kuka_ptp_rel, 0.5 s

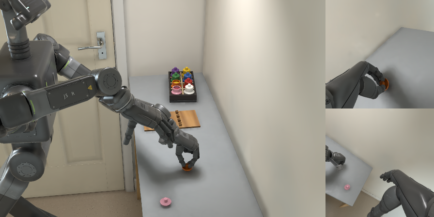R joints 3 119 15 124 99 -58 44, 383 -328 338, 0 0 -100, 100 0 0, 96, tips 15 -12 123, 21 106 124, 4 106 125, -13 107 122, -28 104 102. L joints 49 -1 -58 78 11 -83 53, 530 -72 35, 0 0 -100, -100 7 0, 6, tips 15 -36 124, 24 -57 125, 6 -55 125, -10 -40 60, -21 -40 54. Torso joints 345. Base. Camera 360 -1267 1030, 6 84 -53, 100 -7 -1

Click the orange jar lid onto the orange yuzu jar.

R: PTP_REL {A1 -0.14, A2 -0.01, A3 -0.08, A4 0.11, A5 -0.21, A6 0.15, A7 0.16}
L: PTP_REL {A1 6.08, A2 0.46, A3 3.44, A4 6.14, A5 4.85, A6 -9.89, A7 -1.87}
L: GRIP(0.0)
L: SET_ring({ring_x -0.9, ring_y -1.8, ring_z -2.3})
L: SET_little({little_x -0.7, little_y -2.1, little_z -3.6})
SET_torso({t1 1.2})
